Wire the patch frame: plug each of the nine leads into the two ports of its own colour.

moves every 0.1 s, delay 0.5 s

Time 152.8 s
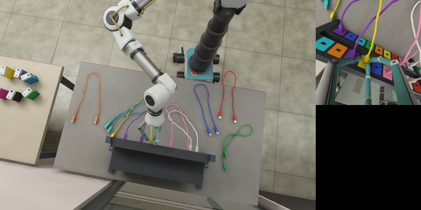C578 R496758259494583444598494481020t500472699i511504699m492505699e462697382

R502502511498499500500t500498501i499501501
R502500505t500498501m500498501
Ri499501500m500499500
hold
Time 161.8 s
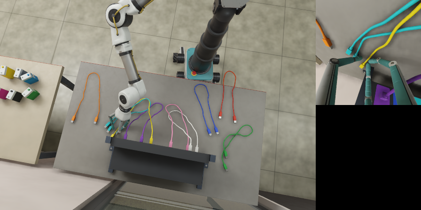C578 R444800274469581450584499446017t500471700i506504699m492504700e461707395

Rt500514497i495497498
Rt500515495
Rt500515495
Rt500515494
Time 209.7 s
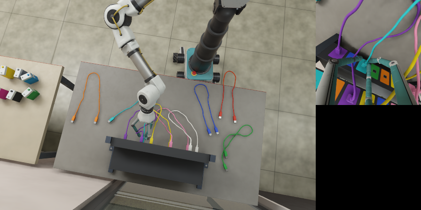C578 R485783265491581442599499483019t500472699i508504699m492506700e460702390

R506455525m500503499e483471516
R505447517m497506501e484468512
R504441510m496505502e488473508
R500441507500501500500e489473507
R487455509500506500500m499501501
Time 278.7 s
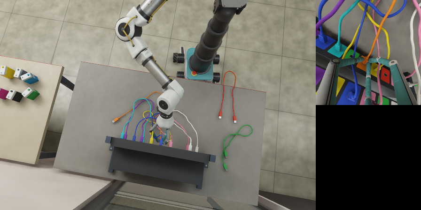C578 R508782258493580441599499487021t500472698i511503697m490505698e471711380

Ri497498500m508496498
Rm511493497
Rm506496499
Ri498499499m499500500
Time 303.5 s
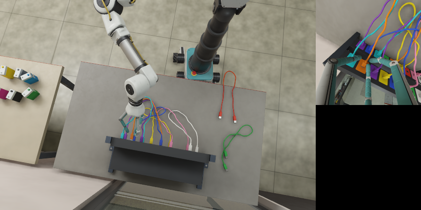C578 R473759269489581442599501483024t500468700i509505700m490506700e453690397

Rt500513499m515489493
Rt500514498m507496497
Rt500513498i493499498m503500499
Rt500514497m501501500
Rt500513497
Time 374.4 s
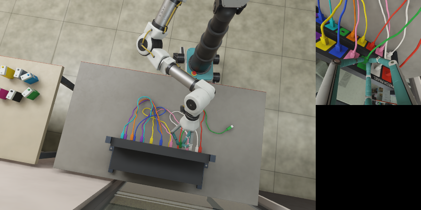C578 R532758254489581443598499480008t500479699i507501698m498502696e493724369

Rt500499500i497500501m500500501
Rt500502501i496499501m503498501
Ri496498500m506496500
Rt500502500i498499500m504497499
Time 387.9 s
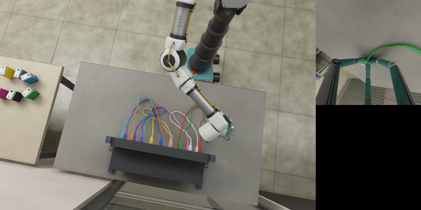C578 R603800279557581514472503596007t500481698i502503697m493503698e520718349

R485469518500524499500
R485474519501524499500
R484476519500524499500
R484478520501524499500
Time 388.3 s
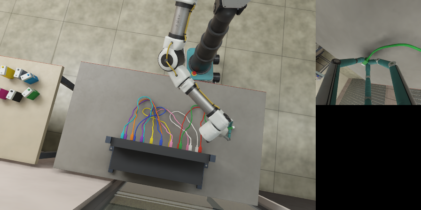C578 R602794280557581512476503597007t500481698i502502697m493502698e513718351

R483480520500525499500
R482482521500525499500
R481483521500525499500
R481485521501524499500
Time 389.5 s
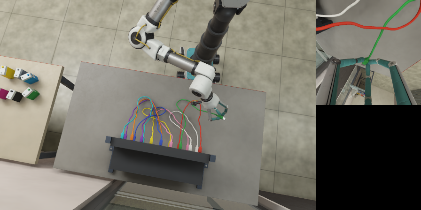C578 R583774295549581467554502584007t500481698i502502697m493502698e482726383

R454483495499524500500
R448483487499523500500
R443484482500522500500
R441483478500520500500
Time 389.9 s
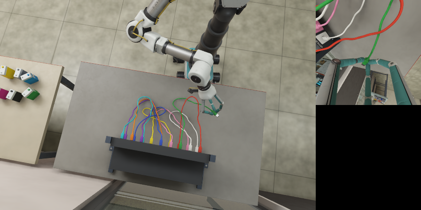C578 R574769298539580454575501566007t500481698i502502697m493502698e479728392

R439484476500520500500
R439484475499520500500
R439484475499520500500
R439483475499520501500
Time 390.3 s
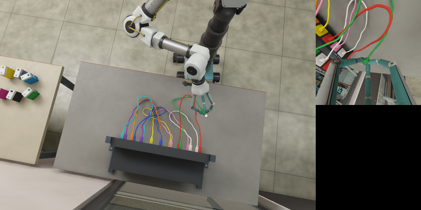C578 R558764296526580445590501544007t500481698i502502697m493502698e475726397

R439483475500520501500
R439483475500520501500
R441486476499520500500
R452499481499517500500
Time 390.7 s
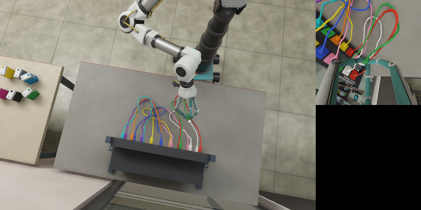C578 R537759287513580441597501523007t500481698i502502697m493502698e470721398

R467515487499512500500
R483532493500507500500
R493543498
R497548500
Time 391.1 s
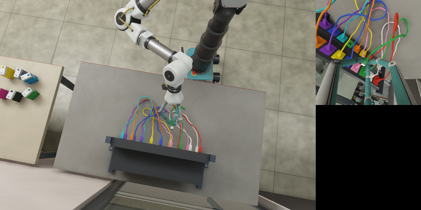C578 R516754279500580440600501501007t500481698i502502697m493502698e467717396

R495549500
R488546497
R482542494
R481531486
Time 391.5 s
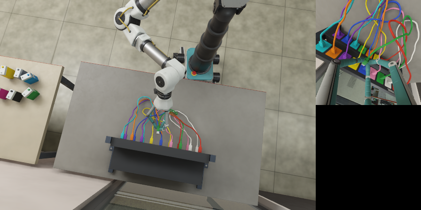C578 R504760274492580440599500487007t500481698i502502697m493502698e469719397

R486521481
R493510484
R498504490
hold
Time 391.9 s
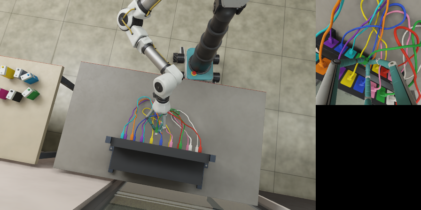C578 R502775273491580440599501487007t500481698i502502697m493502698e471723400

hold
hold
hold
hold
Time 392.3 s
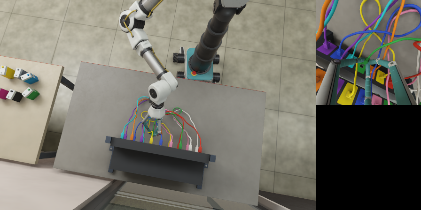C578 R497783268492580440599501487007t500481698i502502697m493502698e473724397

hold
R501498500
hold
hold
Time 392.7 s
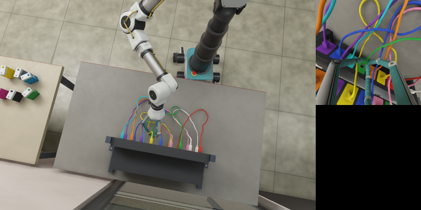C578 R497783267491580440599501487007t500481698i502502697m493502698e473724397

hold
R501500496497498501500
R500501492495497501500
R500501490494497501500
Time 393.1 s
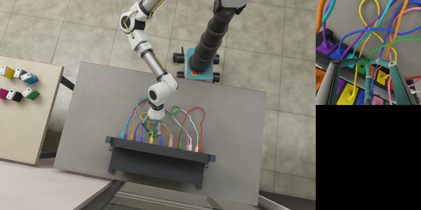C578 R497783267491580440599501487007t500481698i502502697m493502698e473724397

R500500490
R500499491
R500499491
R499499491
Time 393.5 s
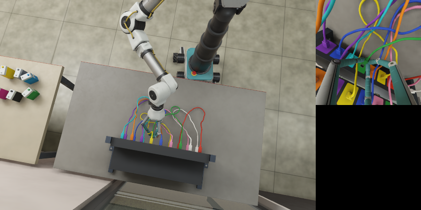C578 R497783266492578438599501488007t500481698i502502697m493502698e473724397

R499499491
R499498492
hold
hold
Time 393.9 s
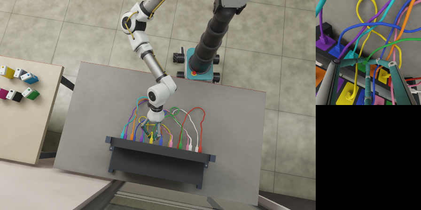C578 R497783263492576435599501490007t500481698i502502697m493502698e474725396

hold
Rt500492500i508505502m495503500
Rt500489500i513507503m491505500
Rt500488500i514508503m491505499
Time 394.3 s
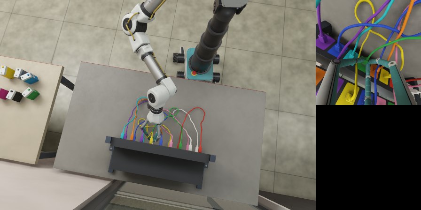C578 R496783261492576436599501490007t500480698i503502697m494502698e475725395

Rt500493500i508505502m492503500
R501498501t500500501i498499500m500500501
Rt500502501i494497499m504498502
Rt500502501m508497502
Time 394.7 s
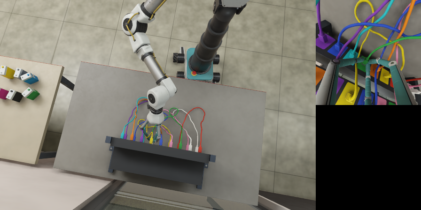C578 R496783260492576435599501489018t500475697i509505698m491504697e475725394

Rt500499501i497498500m504499501
hold
Rm500500499
Rm500500499
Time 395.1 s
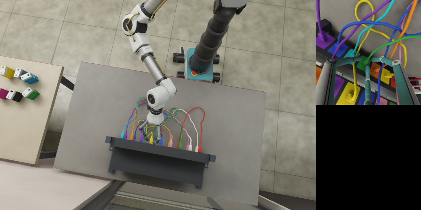C578 R496783260492576435599501490026t500472698i513508699m487506699e475725394

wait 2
R501499505502501500500e501501500
R502499509504503499500
R503499513507505499500
R503499514507505499500
R503499511
R502499506503502500500
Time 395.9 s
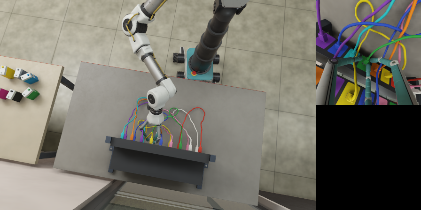C578 R496783260492576435599501489022t500472698i510506699m490505699e475725394

R501499503
hold
hold
hold
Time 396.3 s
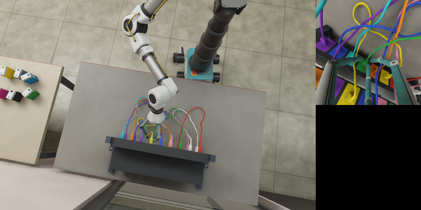C578 R496783264490580441599501485022t500471698i510506699m490505699e476725394

Rt500506503i491495497m510495497
Rt500508502
Rt500511500m511494496
Rt500514498
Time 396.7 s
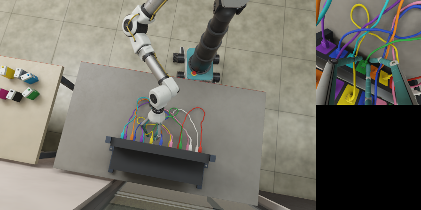C578 R496784265489581442599501484022t500471699i510506699m490505699e476725394

Rt500514498m506497498
Rt500515497m508495497
Rt500517494m511490494
Rm513486492
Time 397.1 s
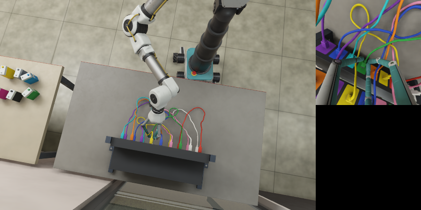C578 R497784265489581442599501484008t500480700i505501698m495503698e476725394

Rt500515495m511483492
Rm510480492
Rm509480492
hold
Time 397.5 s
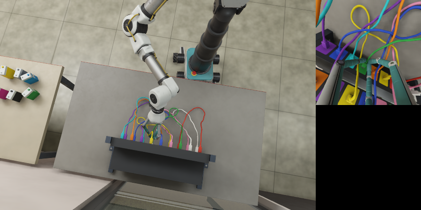C578 R496784265489581442599501483005t500487700i505503698m496506698e476725394

hold
R501497498
R501496495
R501496492
R500496488
R499496483m504493498
R498496478m507488496
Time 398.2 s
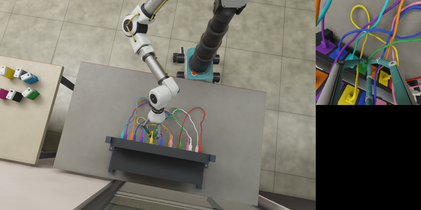C578 R496784265489581442599501484005t500487700i505503698m496506698e476725393

R498495479m509483494
Ri492495497m508480493
R500497490i494496497m509480492
R501498496i494496498
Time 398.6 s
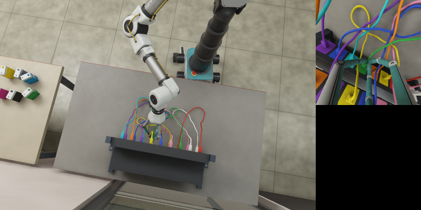C578 R496784264489582443599502483005t500487700i506503698m497506698e477725391

R501499499
R502499501
R502499501
Ri495497498m504492498
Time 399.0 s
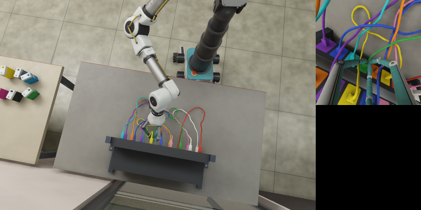C578 R496783263489582444598502483005t500488699i506503698m497507698e478725390

Rm508488496
Rm510484494
Rm510480492
hold
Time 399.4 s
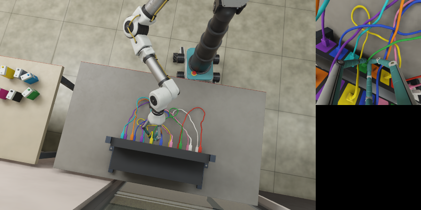C578 R496783263489581443599501483004t500487700i505503698m496506698e477725391

Rt500492499i503501502m504485494
Rt500494498m502486495
Rt500494497m500489496
Rt500492498m498496499
Rt500488501i500501500m496503502
Rt500488503m495509504
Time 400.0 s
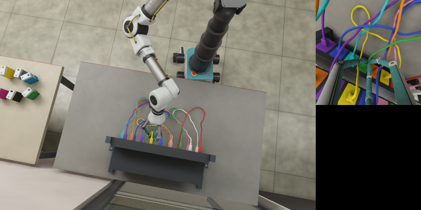C578 R496783263489581442599501483004t500487700i505503698m496505698e477725392

Rt500497502m495512504
Rt500502501m496511504
Rm500499501
Rm502493499
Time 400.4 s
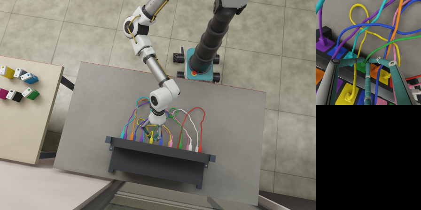C578 R497783262490581442599501484013t500475697i508504700m496501696e477725392

Rm502492499
Rm501495499
hold
Rm501497499
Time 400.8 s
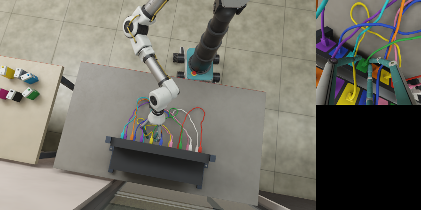C578 R496783263489581442599501484024t500471699i508504700m490514701e477725392

R501497502m501497499
R503491508m501496499
R504483516m502496499
R506473525m502495499
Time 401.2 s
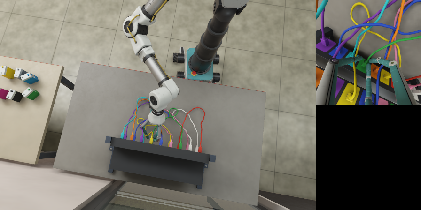C578 R497783263489581442599501484019t500471699i508504700m492505700e477725392

R507463529m502498500
R506452524m500502501
R505443517m499503501
R504437511499500500500
R506435510497500500500m499501500
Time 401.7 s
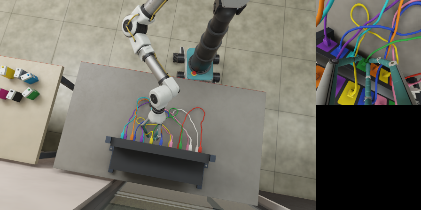C578 R497779266489581442599501483017t500471700i508504700m493501699e474724394

R511439515491500501500
R516443520486500502500
R521449526482500503500e490498529
R522452527480500503500
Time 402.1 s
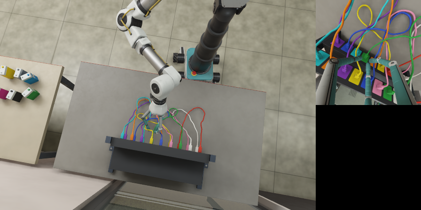C578 R498763273489581442599501483018t500471700i508504700m493503700e468718397

R521458524482500502500
R517466520485500502500
R511478513490500501500
hold
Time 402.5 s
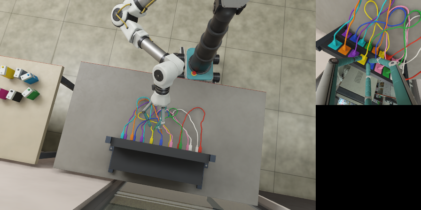C578 R502744277488572432599501483018t500471700i508504700m493504700e464715401

hold
R502498501
hold
hold
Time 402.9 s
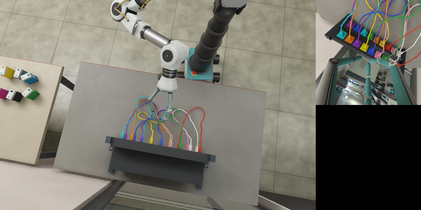C578 R508731283487559420599500483018t500471700i508504700m493504700e464716408

hold
hold
hold
hold
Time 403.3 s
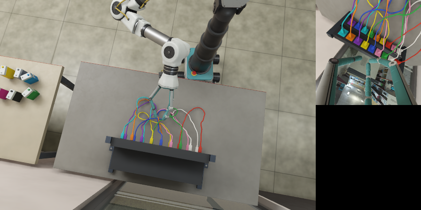C578 R508730284487558419599499483018t500471700i508504700m493504700e463716409

hold
hold
hold
hold
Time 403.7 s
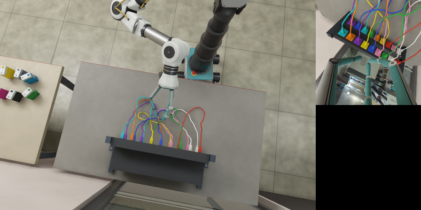C578 R508730284487558419599499483018t500471700i508504700m493504700e463716409

hold
hold
hold
hold
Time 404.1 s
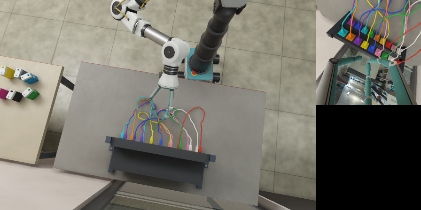C578 R508730284487558419599499483018t500471700i508504700m493504700e463716409

done
